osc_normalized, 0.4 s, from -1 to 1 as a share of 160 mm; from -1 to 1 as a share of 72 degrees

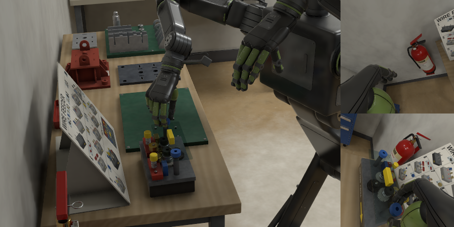R 406 -184 994, 1 -2 -100, 87 48 -1, 31, tips 15 24 124, 24 69 125, 7 70 125, -10 40 66, -21 39 60. L 403 210 1279, 0 0 -100, -100 0 0, 96, tips 15 12 123, 21 -106 124, 4 -106 125, -13 -107 122, -28 -104 102. Base. Camera 1109 1028 1766, -45 -76 -47, -85 53 -4

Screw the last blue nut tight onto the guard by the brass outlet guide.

[0.004, -0.002, 0.003, 0.004, -0.005, 0.045, 0.37, 0.000, 0.000, 0.000, 0.000, 0.000, 0.000, 0.000, 0.000, 0.000, 0.000, 0.000, 0.000, 0.000, 0.000, 0.000, 0.002, 0.002, -0.001, 0.000, 0.000, 0.000, -1.00, 0.000, 0.000, 0.000, 0.000, 0.000, 0.000, 0.000, 0.000, 0.000, 0.000, 0.000, 0.000, 0.000, 0.000, 0.000, 0.000, 0.000, 0.000]
